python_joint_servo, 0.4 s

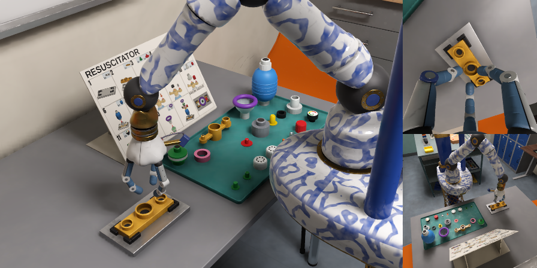R joints -44 39 -5 103 6 37 -81, 421 308 108, 1 2 -100, -44 90 2, 33, tips 0 -25 146, 21 12 146, -21 12 146. Torso joints 522. Base. Camera -248 896 833, 54 -64 -55, -78 -63 -3
arm.servo_j([-0.763, 0.681, -0.083, 1.796, 0.107, 0.646, -1.407])
arm.gripper.move(0.033)
arm.move_thumb(0.000, -0.025, 0.146)
arm.move_index(0.021, 0.012, 0.146)
arm.move_middle(-0.021, 0.012, 0.146)
torso.move(0.522)
base.move(0.000, 0.000, 0.000)

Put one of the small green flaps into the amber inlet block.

arm.servo_j([-0.740, 0.535, -0.162, 2.083, 0.181, 0.528, -1.343])
arm.gripper.move(0.034)
arm.move_thumb(0.000, -0.025, 0.147)
arm.move_index(0.022, 0.013, 0.146)
arm.move_middle(-0.022, 0.013, 0.146)
torso.move(0.521)
base.move(0.000, 0.000, -0.001)
